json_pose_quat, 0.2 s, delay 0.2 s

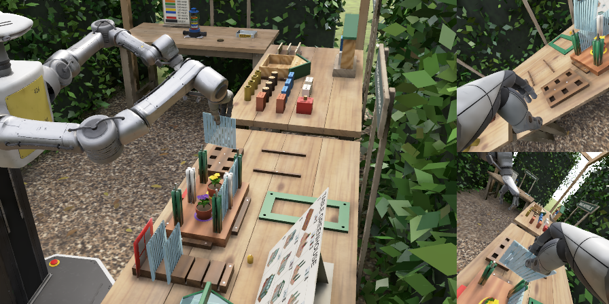R 734 104 307, -3 21 -98, 13 97 20, 0, tips 17 42 134, 25 58 135, 7 57 135, -11 56 131. L 560 440 240, 1 -1 -100, -100 9 -1, 42, tips 14 -22 134, 25 -80 135, 6 -80 135, -11 -80 132. Base. Camera 976 -1226 926, -14 86 -48, 99 15 -1
{"right": {"position": [0.734, 0.104, 0.307], "rotation": [0.022, -0.063, -0.992, -0.105], "gripper": 0.000, "thumb": [0.017, 0.042, 0.134], "index": [0.025, 0.058, 0.135], "middle": [0.007, 0.057, 0.135], "ring": [-0.011, 0.056, 0.131]}, "left": {"position": [0.560, 0.440, 0.240], "rotation": [0.000, 0.674, -0.739, 0.005], "gripper": 0.042, "thumb": [0.014, -0.022, 0.134], "index": [0.025, -0.080, 0.135], "middle": [0.006, -0.080, 0.135], "ring": [-0.011, -0.080, 0.132]}, "base": [0.000, 0.000, 0.000]}

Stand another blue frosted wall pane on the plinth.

{"right": {"position": [0.734, 0.106, 0.297], "rotation": [0.022, -0.039, -0.993, -0.110], "thumb": [0.017, 0.056, 0.129], "index": [0.024, 0.051, 0.133], "middle": [0.006, 0.053, 0.133], "ring": [-0.011, 0.054, 0.130]}, "left": {"index": [0.024, -0.080, 0.135], "middle": [0.006, -0.079, 0.135]}}
